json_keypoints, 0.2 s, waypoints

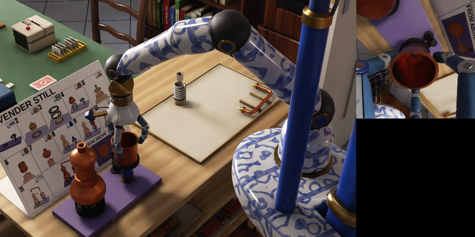R 349 405 162, 0 1 -100, 74 -67 -1, 71, tips 0 -46 146, 36 21 146, -37 21 146. Base. Camera -781 841 1221, 68 -37 -63, -48 -88 0
{"arm": {"points": [348.9, 404.5, 281.5, 314.8, 435.6, 161.8, 382.4, 374.9, 161.2], "thumb": [0.0, -46.2, 146.4], "index": [36.5, 20.5, 146.4], "middle": [-36.7, 21.0, 146.4]}, "base": [0.0, 0.0, 0.000]}

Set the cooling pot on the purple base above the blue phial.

{"arm": {"points": [349.8, 403.0, 298.0, 311.0, 438.4, 178.4, 388.0, 369.2, 177.7], "thumb": [0.0, -51.8, 146.3], "index": [43.0, 25.0, 146.4], "middle": [-43.2, 25.0, 146.4]}, "base": [0.1, 0.1, 0.000]}
